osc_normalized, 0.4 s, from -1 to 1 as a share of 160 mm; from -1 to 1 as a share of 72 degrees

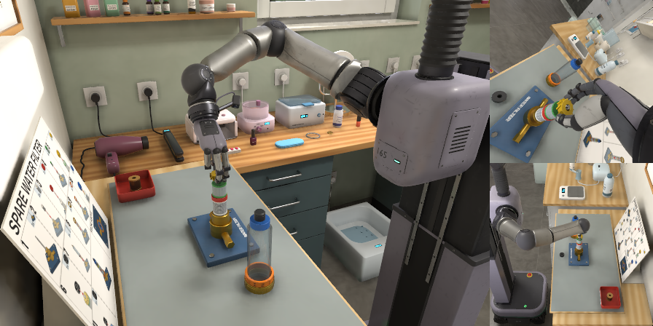R 464 -125 182, 0 0 -100, 7 100 0, 27, tips 13 18 104, 21 57 105, 6 58 105, -8 36 47. Base. Camera 652 501 533, -33 -83 -45, -93 37 -1

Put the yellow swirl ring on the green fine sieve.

[-0.003, 0.002, -0.043, 0.000, 0.000, 0.000, 0.69, 0.000, 0.000, 0.000, 0.000, 0.000, 0.000, 0.000, 0.000, 0.000, 0.000, 0.000, 0.000, 0.000, 0.000, 0.000]
